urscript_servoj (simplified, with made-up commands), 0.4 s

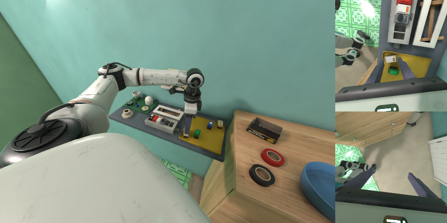R joints 37 108 -24 104 107 -100 7, 307 -523 1064, 0 0 -100, 0 -100 0, 128. L joints 90 64 -90 105 -90 90 -6, 443 332 926, 0 0 -100, 72 69 0, 52. Torso joints 360. Base. Head 53 38. Camera 122 69 1342, 47 63 -62, 80 -60 0
right: servoj([0.6499, 1.8770, -0.4202, 1.8219, 1.8722, -1.7470, 0.1198])
right: rq_move(0)
left: servoj([1.5663, 1.1236, -1.5664, 1.8325, -1.5724, 1.5724, -0.1019])
left: rq_move(151)
set_torso([0.360])
set_base([0.000, 0.000, 0.0000])
set_head([0.9287, 0.6624])

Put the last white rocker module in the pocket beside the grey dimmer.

right: servoj([0.6500, 1.8767, -0.4215, 1.8221, 1.8722, -1.7460, 0.1199])
left: servoj([1.5600, 1.1274, -1.5696, 1.8343, -1.5769, 1.5614, -0.1052])
set_base([0.000, 0.000, 0.0001])
set_head([0.9271, 0.6626])
